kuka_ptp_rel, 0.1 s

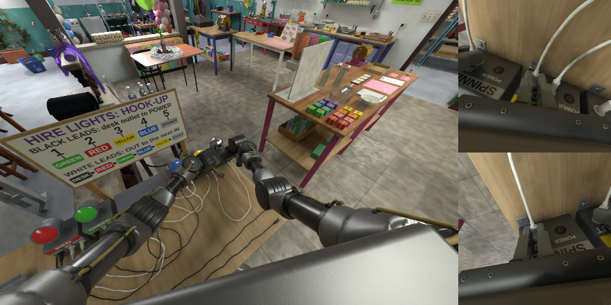R joints 39 -7 1 48 -15 -71 -5, 682 -126 49, 26 21 -94, -41 91 9, 10. L joints 41 -7 -44 51 -26 -64 96, 635 -22 49, 39 -8 -92, -40 89 -24, 10. Torso joints 935. Base. Camera 120 -19 769, 65 -14 -75, -21 -98 0

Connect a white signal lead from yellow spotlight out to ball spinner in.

R: PTP_REL {A1 -0.47, A2 -0.01, A3 0.07, A4 0.98, A5 -0.18, A6 -0.52, A7 0.10}
R: GRIP(0.1)
L: PTP_REL {A1 -0.19, A2 0.03, A3 -0.05, A4 0.41, A5 0.01, A6 -0.24, A7 0.10}
L: GRIP(0.3)
